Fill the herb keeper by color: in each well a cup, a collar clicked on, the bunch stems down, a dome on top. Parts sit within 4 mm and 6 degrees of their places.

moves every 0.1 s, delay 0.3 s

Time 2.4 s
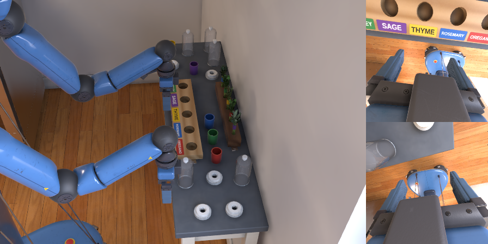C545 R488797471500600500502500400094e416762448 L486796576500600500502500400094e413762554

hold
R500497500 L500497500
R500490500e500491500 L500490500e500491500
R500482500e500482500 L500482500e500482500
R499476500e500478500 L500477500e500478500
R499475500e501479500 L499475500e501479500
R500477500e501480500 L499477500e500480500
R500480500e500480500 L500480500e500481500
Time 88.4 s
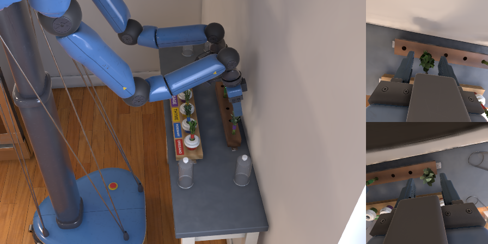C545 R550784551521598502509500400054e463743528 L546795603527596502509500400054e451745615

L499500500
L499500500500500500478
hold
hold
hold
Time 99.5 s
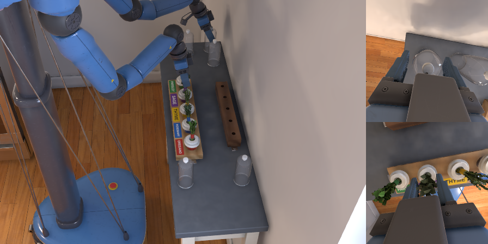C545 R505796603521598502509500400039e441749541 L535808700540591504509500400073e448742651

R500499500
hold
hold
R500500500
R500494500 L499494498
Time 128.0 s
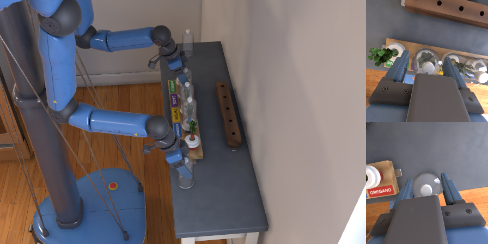C545 R505808500541591503509500400058e404754519 L505793603540591503509500400073e406755624

R500484502 L500480500
R500473505500499500500 L501471500
R499463512500497500500 L500468500
R499457518500495501500 L500471506
R500455523500493501500 L501479517
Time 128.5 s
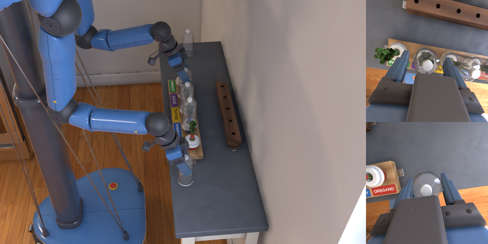C545 R505801501541591504509500400058e404754519 L505785603541591503509500400073e408755623

R501455526500492500500 L501486530
R502456528501492500500 L502487543
R503458531501492500500 L502488551
R506463535500491500500 L502491553
R509472538500493500500 L502496553
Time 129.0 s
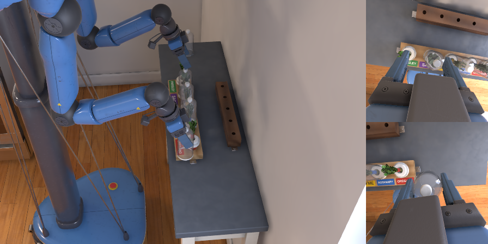C545 R505776514540591508521500402058e409755516 L506774616540591503509499400073e411755622

R511484539501495500500 L502502554
R510494535501496500500 L502509553
R507501526 L502516551
R504502517 L502521550
R502501507 L502522550
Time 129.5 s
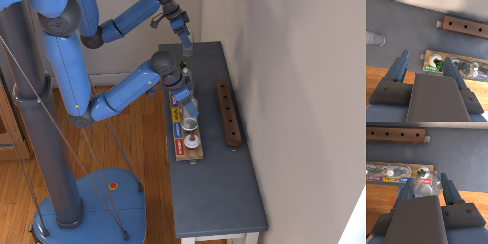C545 R510764534538591513533500405058e422755516 L507773645540591503509499400073e414755624

R500500501 L502521549
L502519550
L502517550
L502515547501500500500
L502513540
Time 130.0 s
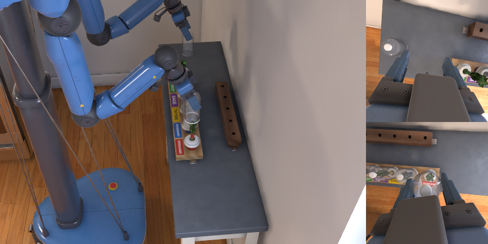C545 R511765538539591514533500406058e423755516 L508786676540591503509499400073e420754630

L502511529
L501507518
L500503507
hold
hold
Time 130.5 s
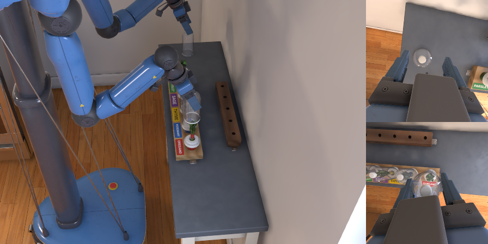C545 R511765538539591513533500406058e423755516 L509792693541591503509500400073e427752638

hold
R501501500 L500510500
R501503500 L500521501
R500504500 L500527501
R500505500 L500527501
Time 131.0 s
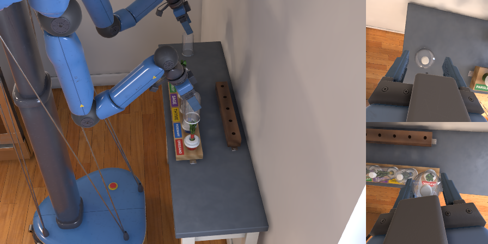C545 R511765538539591513533500406058e423755516 L509793693540591503509500400073e427752638

R500509500 L500523500
R500515499 L500518500
R499520499 L499510500
R499524500
R500527500
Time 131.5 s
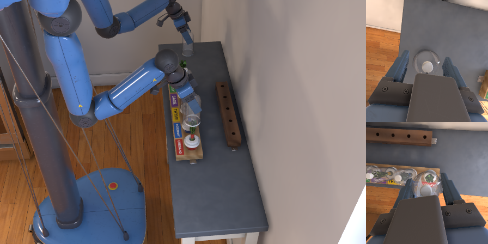C545 R511770538538591513533500406058e420755515 L509807693540591503509500400073e426753638

R500527500
R499526500
R500524500
R500520500
R499514500
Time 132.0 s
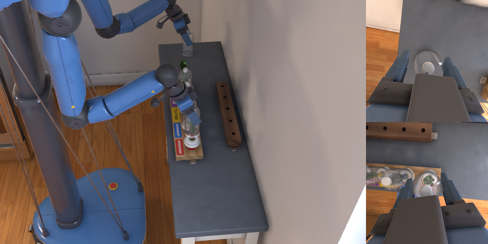C545 R511785538539591513533500406058e414755514 L509808694541591504509500400073e426753638

R499509500
R500507500
R500504500
hold
hold
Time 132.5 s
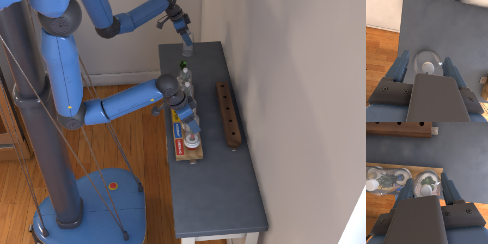C545 R511793538539591513533500406058e412755514 L509808694541591504509500400073e426753638

hold
R500501499
hold
hold
hold
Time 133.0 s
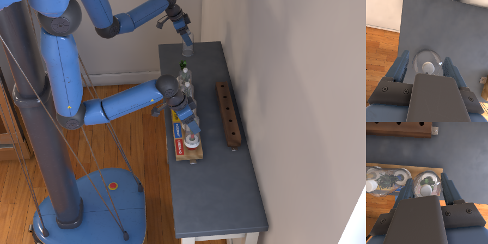C545 R511793538539591514533500406058e412755514 L509808694541591504509500400073e426753638

hold
hold
hold
R500500500500500500500
hold
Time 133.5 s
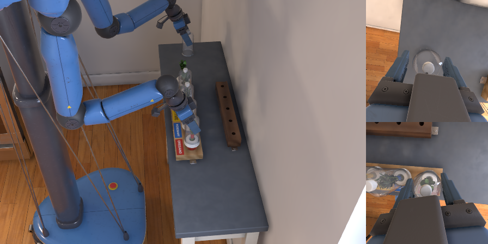C545 R511793538539591514533500406058e412755514 L509808694541591503509500400073e426753638

hold
hold
R500500500500500500516 L500499499500500500479
hold
L500500500
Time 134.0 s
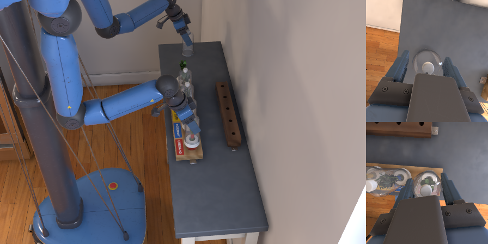C545 R511793538539591514533500406058e412755514 L509808694541591504509500400073e426753637

hold
hold
hold
R500495500 L500497499
R500483500 L500487498500500500493
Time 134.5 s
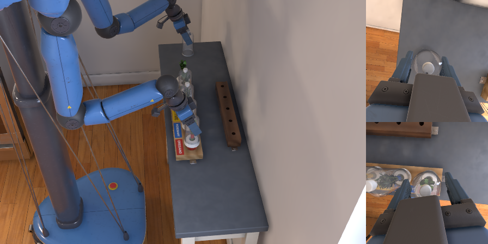C545 R511793538539591514533500406074e412755514 L509808693541591504509500400058e426753637

R500472500 L499476494500500500504
R500469499 L499468484500501500500
R499470497 L498464473500503500500
R498474490500500501500 L497464466500504500500
R498480480499500502500 L497466462500504500500
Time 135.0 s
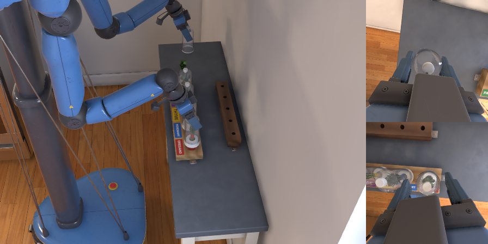C545 R511782538539591514533500406074e414755514 L509798690541591503508500400058e425753636

R497486467499500503500 L497468460500505500500
R495491457499500504500 L497469459499507500500
R494499452498500505500 L497471458499507500500
R494506452497500505500 L496473456499507500500
R495509455498500505500 L496475454500507500500
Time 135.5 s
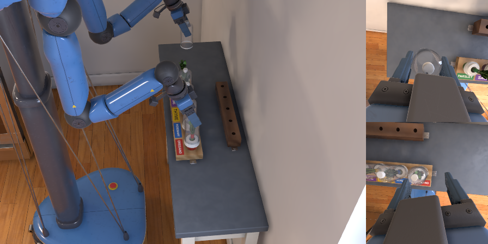C545 R509772524535593513533500406074e418755515 L507779669541591500499501400058e420755629

R495508461499500504500 L497477454500506500500
R496506470 L497481453499505500500
R498504481 L496485452499505500500
R499502491 L496491455
R500500498 L497497462499502500500
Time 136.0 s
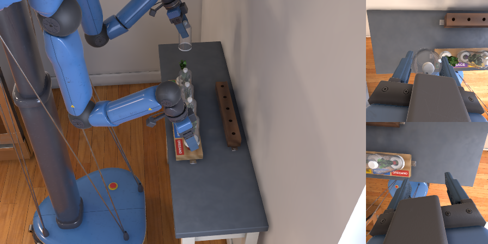C545 R507776501528595511534501406074e421755515 L505766644541591496488501401058e417755625

L498501472499502500500
L499503481
L499503491
hold
L500499500
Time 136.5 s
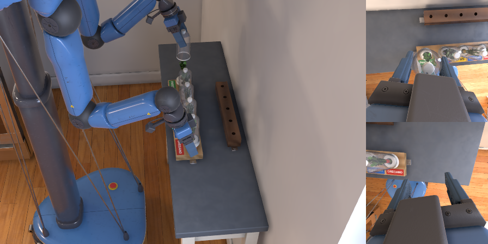C545 R506776499528595510533500406074e421755514 L503765625540591493484500401058e413755623

L500499500
L500500500
L500502500
L500503500
L500503500
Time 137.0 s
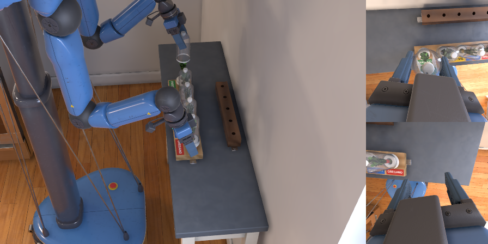C545 R506776499528595510533500406074e421755515 L503765625540591493484500401058e413755623

L499505500
L499510500
L500516500
L500521500
L499525500
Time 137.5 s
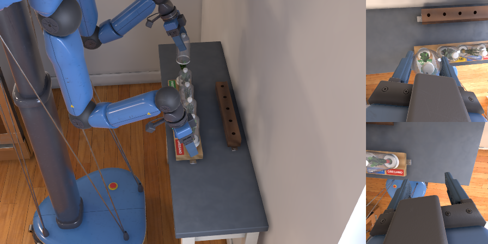C545 R506776499528595510533500406074e421755515 L503768625540591493484500401058e411755623

L499527500
L500527500
L500526500
L499523500
L500518500
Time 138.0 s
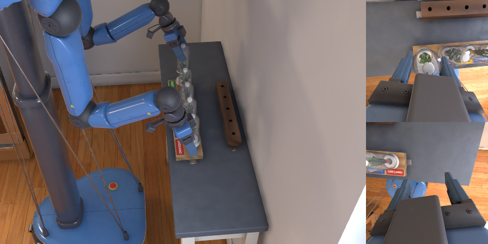C545 R506776499528595510533500406074e421755515 L503782625540591493484500401058e404755622

L500513500
L499509500
L499507500
hold
hold
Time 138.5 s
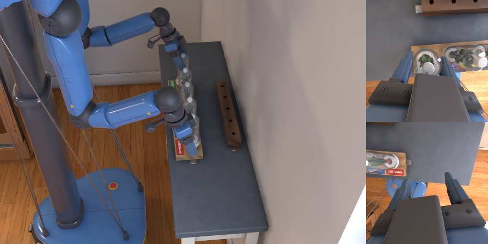C545 R506776499528595510533500406074e421755515 L503792625540591493484500401058e401755622

hold
hold
hold
hold
L500501500500500500515
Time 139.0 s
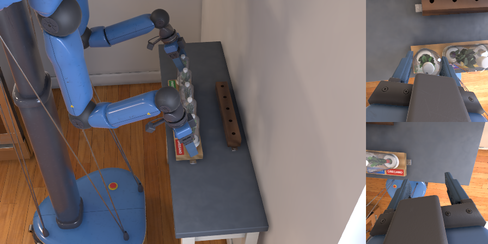C545 R506776499528595510533500406074e421755515 L503793625540591493484500401058e401755622

hold
hold
hold
L501495500
L500482500
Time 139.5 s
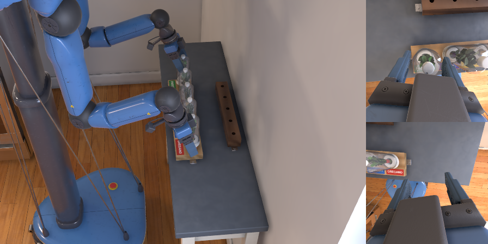C545 R506776499528595510533500406074e421755515 L503793625540591493484500401073e401755622

L500471500
L500468500
L499469503
L498473510500500501500
L495480519501500502500
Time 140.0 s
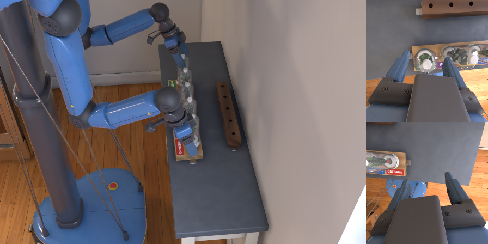C545 R506776499528595510533500406074e421755515 L503782625541591493484500401073e404755622

L491485532501500503500
L487491542501500504500
L486499546501500505500
L486506546501500506500
L487509543501500505500
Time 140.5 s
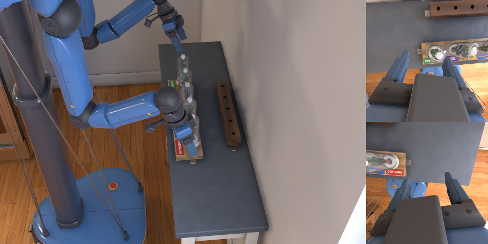C545 R506776499528595510533500406074e421755515 L499772639537593494484500401073e410755623

L489509537501500504500
L491507528
L495505519
L498502509
hold
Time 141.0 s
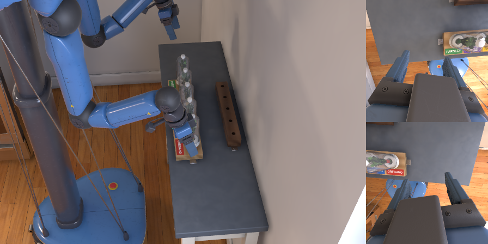C545 R506776499528595510533500406074e421755515 L492776660529595495483500401073e414755626

hold
L500500500
hold
hold
hold
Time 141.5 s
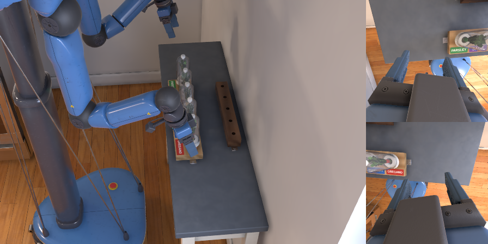C545 R506776499528595510533500406074e421755515 L492776662529595495484500401073e415755626

hold
hold
hold
hold
hold
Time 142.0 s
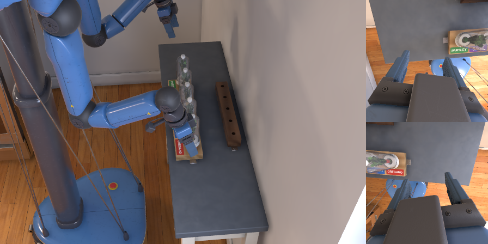C545 R506776499528595510533500406074e421755515 L492776662529595495484500401073e415755626

hold
hold
hold
hold
hold
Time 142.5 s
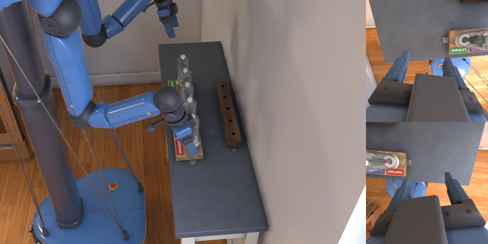C545 R506776499528595510533500406074e421755515 L492776662529595495484500401073e415755626

done
